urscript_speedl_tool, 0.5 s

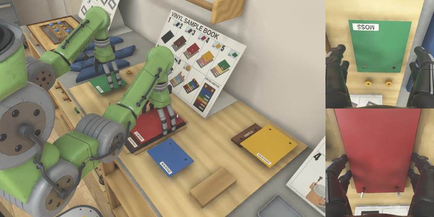R -5 635 659, -1 100 0, -59 -1 81, 118, tips 18 -67 147, 18 67 148, -18 67 148, -18 -67 148. L -227 606 892, 0 100 1, -59 0 81, 126, tips 18 74 147, 18 -74 147, -18 -74 147, -18 73 147. Base. Camera 1447, 1 66 75, 100 -2 0

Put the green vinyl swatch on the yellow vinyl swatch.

speedl(in_tool([-0.001, 0.001, -0.037, 0.00, 0.00, 0.00]), a=5) # right
rq_move(0) # right
set_thumb([0.000, -0.015, -0.001]) # right
set_index([0.000, 0.015, 0.000]) # right
set_middle([0.000, 0.015, -0.001]) # right
set_ring([0.000, -0.013, -0.001]) # right
speedl(in_tool([0.002, -0.001, 0.042, 0.00, 0.00, 0.00]), a=5) # left
rq_move(0) # left
set_thumb([0.000, 0.000, 0.000]) # left
set_index([0.000, 0.000, 0.000]) # left
set_middle([0.000, 0.000, 0.000]) # left
set_ring([0.000, 0.000, 0.000]) # left
set_base([0.000, 0.000, 0.000])
